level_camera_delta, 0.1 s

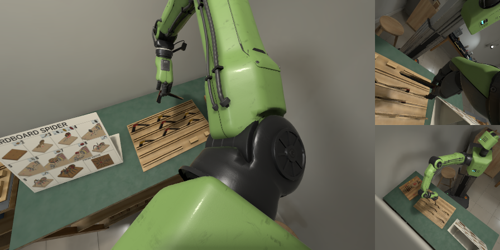R -105 460 460, -31 95 -5, 19 1 -98, 1, tips 16 39 125, 25 56 126, 6 55 125, -10 43 56. Base. Head -52 58. Camera 772, 0 85 53, 100 0 0

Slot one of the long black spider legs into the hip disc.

R504503505501505501499t503514495i498491496m499495498r500500500 B500500500 E500500
